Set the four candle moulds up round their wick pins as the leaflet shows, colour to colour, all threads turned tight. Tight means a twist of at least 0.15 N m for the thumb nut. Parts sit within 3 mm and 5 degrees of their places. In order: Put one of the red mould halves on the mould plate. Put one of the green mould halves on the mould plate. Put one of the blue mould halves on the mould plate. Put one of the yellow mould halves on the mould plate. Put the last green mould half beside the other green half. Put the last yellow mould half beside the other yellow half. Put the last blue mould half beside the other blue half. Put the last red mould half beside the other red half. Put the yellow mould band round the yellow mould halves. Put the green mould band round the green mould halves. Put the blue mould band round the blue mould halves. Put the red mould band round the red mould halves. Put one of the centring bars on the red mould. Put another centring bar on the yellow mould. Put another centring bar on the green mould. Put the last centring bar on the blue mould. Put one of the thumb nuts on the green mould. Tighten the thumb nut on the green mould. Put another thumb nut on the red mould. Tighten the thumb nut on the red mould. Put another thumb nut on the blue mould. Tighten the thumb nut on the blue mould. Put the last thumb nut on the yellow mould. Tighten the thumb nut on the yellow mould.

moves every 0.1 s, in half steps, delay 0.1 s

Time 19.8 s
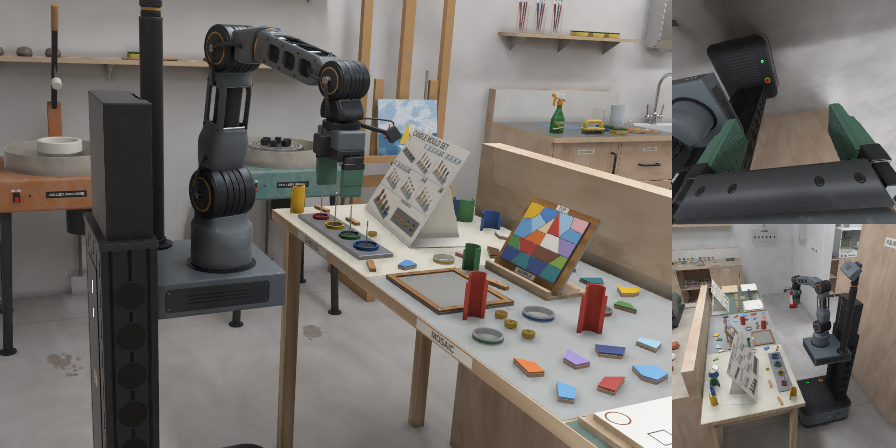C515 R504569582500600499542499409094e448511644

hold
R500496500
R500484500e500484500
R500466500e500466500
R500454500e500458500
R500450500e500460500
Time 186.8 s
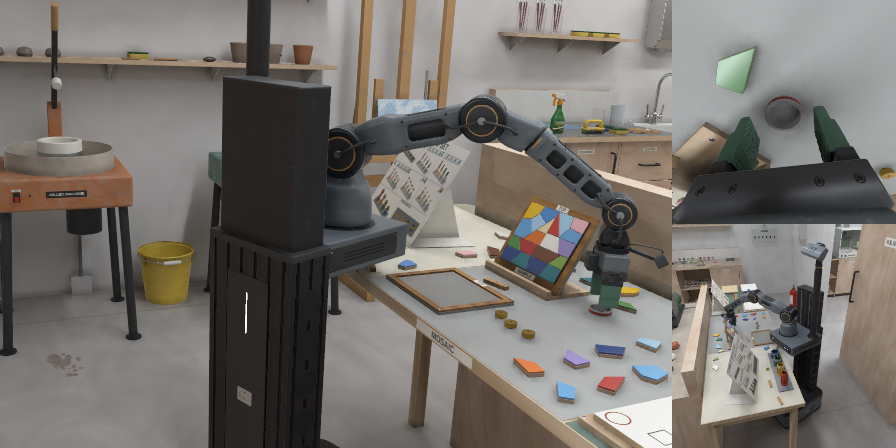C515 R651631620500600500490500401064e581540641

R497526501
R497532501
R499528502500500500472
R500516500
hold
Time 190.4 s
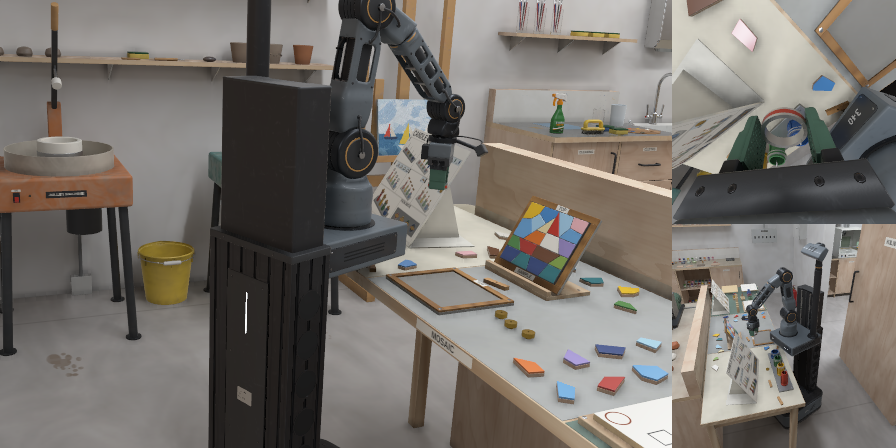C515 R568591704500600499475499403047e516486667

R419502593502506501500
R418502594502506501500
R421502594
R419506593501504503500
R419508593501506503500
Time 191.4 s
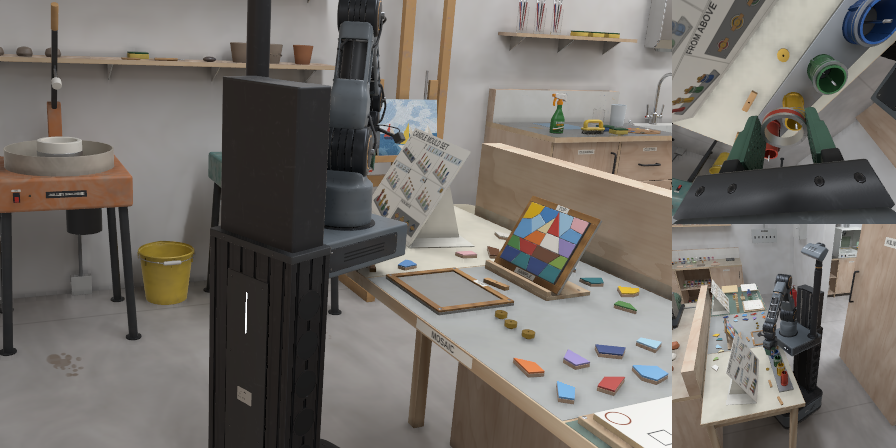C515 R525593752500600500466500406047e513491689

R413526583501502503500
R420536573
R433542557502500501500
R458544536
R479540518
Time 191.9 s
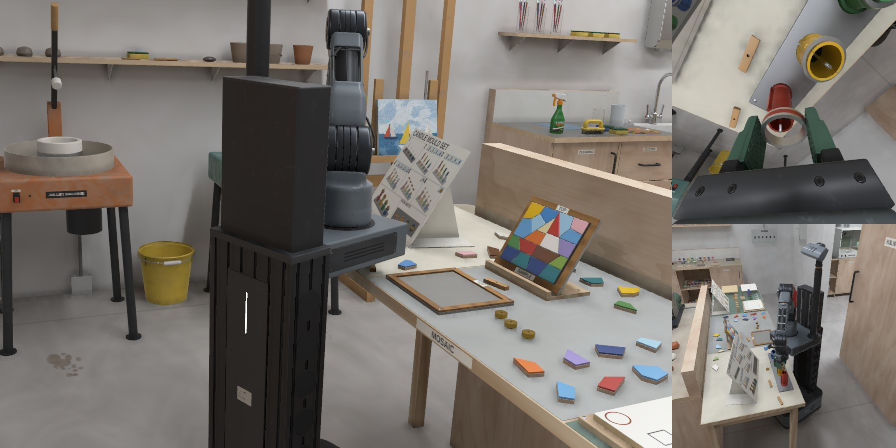C515 R501602774500600500465500406047e506501707

R494526508
R499508502
hold
hold
R500502500
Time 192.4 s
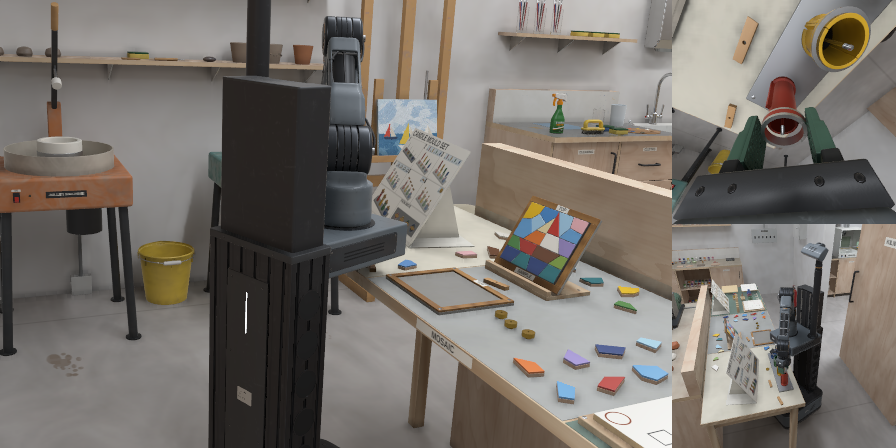C515 R499607777500600500465500406047e504504711

R496504503
R495506504
R495508504
R494508506
R495508504
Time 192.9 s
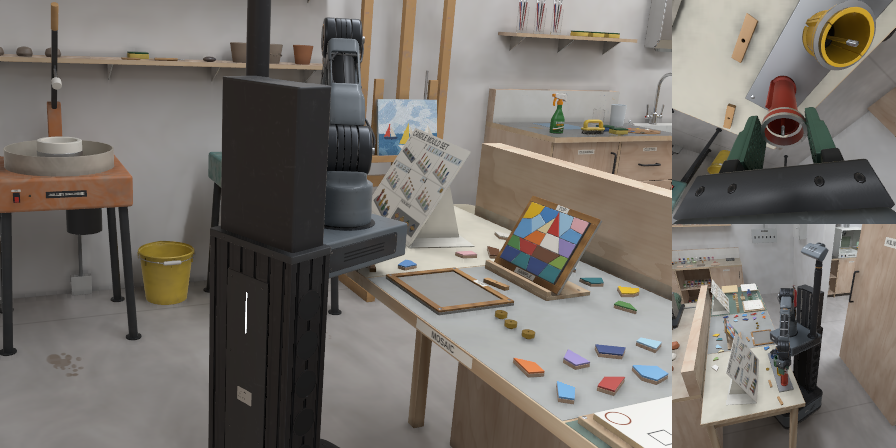C515 R498608777500600500465500406047e504505712

R497510501
R500510500
R500510500
R500512500
R500512500
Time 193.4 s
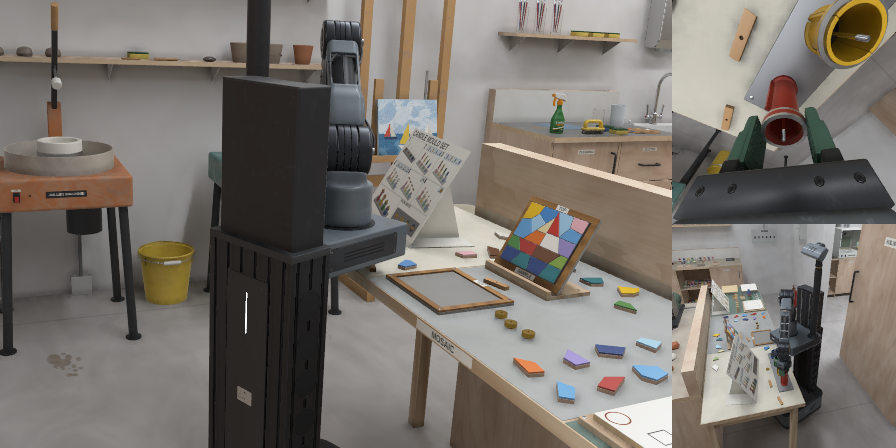C515 R497611778500600500465500406047e503506714

R500510500
R500510500
R500510500
R500508500
R500504500
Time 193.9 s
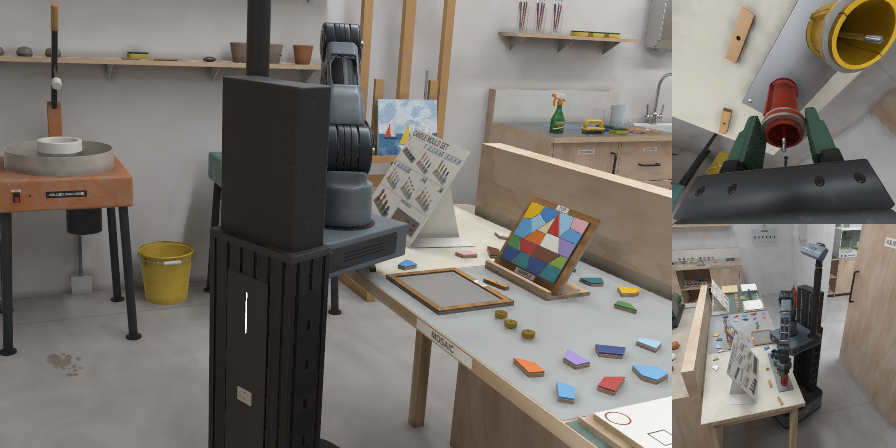C515 R497614778500600500465500406047e503508716

hold
hold
R500500500
hold
hold
hold
R500500500500500500511
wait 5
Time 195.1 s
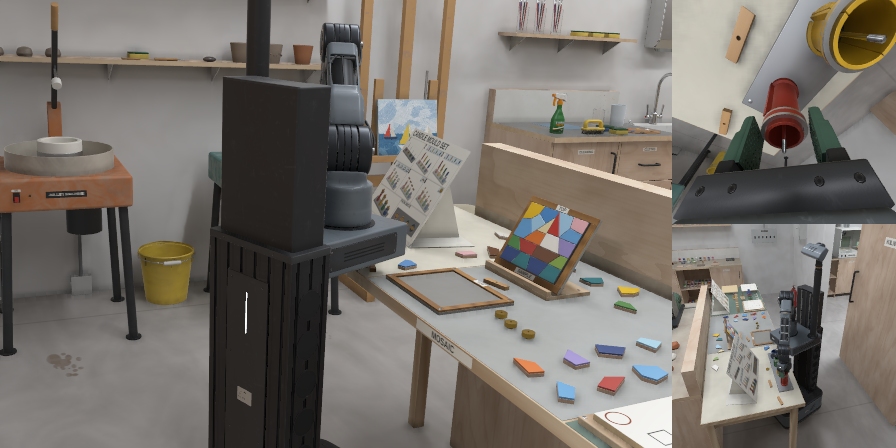C515 R497614778500600500465500406058e503508716

R500494500
R500478500
R501458498500500500474
R501442494
R502442496
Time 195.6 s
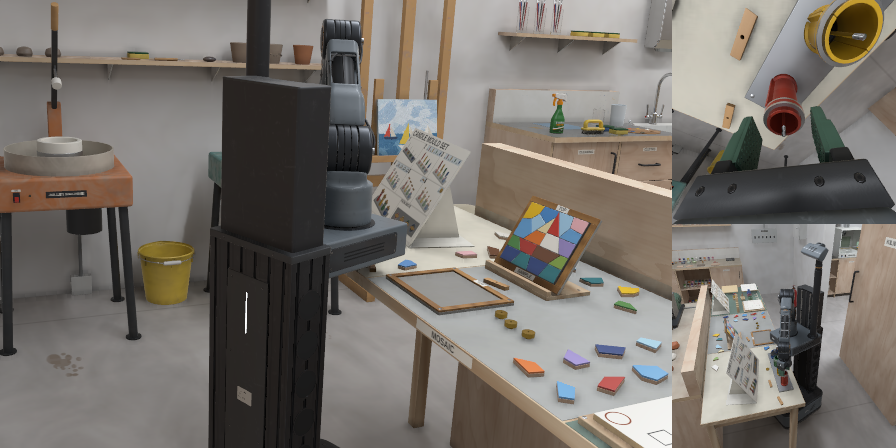C515 R497609778500600500465500406058e503506713

R502460510
R499482531500504500500
R497500557498510499500
R493512580500520500500
R495526599500538500500
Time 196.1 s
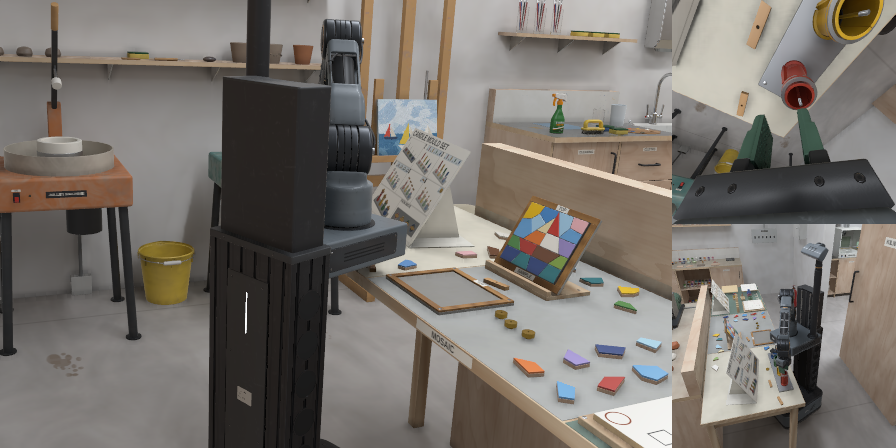C515 R497601787500600500459500409032e504506713

R498544606500554500500
R502572594500558500500
R505592575501554498500
R508596549503540499500
R506586526502524501500
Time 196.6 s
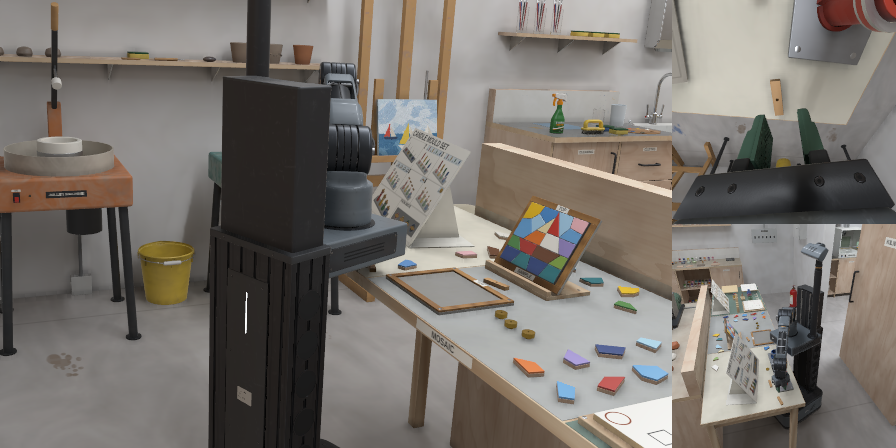C515 R497616809500600499425500434032e503532733

R503566511502512501500
R503540504
R500518500
hold
R500500500
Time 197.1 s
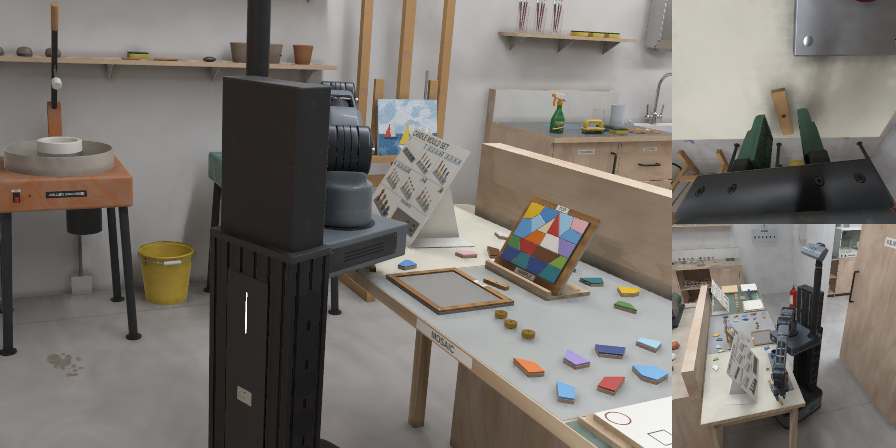C515 R498631813500600500418500443032e503545737

hold
R502504501
R502518501500498500500
R500530500
R500532500
R500524500
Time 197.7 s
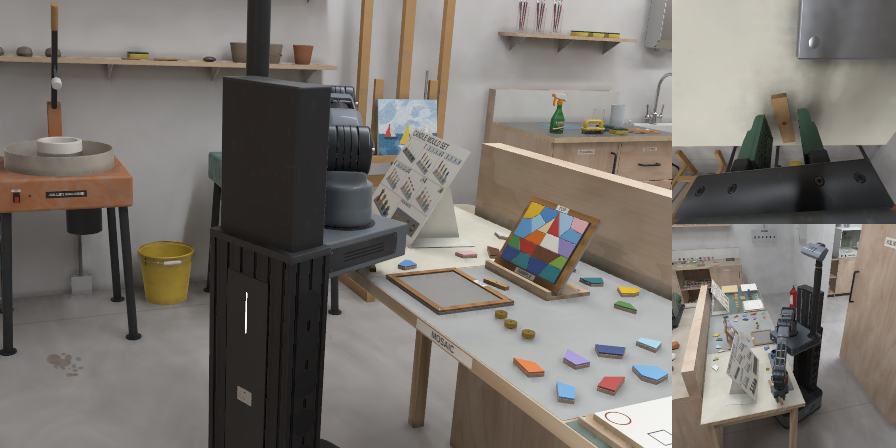C515 R498635813500600500418500443032e503547738

R501512498
R500502500
hold
R500500500500500500468
hold
hold
